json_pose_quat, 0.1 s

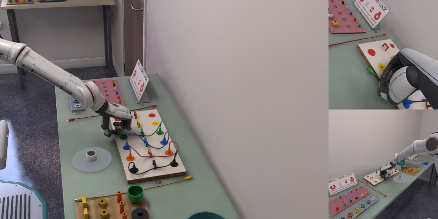R 658 -171 21, 0 0 -100, 89 45 0, 0, tips 24 57 156, 26 75 158, 9 62 105, -14 57 94, -30 56 84. Base. Camera 448 -1514 1002, 26 81 -53, 96 -28 4
{"arm": {"position": [0.658, -0.171, 0.021], "rotation": [0.000, 0.523, 0.853, 0.000], "gripper": 0.000, "thumb": [0.024, 0.057, 0.156], "index": [0.026, 0.075, 0.158], "middle": [0.009, 0.062, 0.105], "ring": [-0.014, 0.057, 0.094], "little": [-0.030, 0.056, 0.084]}, "base": [0.000, 0.000, 0.000]}

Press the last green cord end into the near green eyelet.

{"arm": {"position": [0.653, -0.173, 0.025], "rotation": [0.000, 0.500, 0.866, 0.000], "thumb": [0.024, 0.060, 0.153], "index": [0.026, 0.072, 0.156]}}
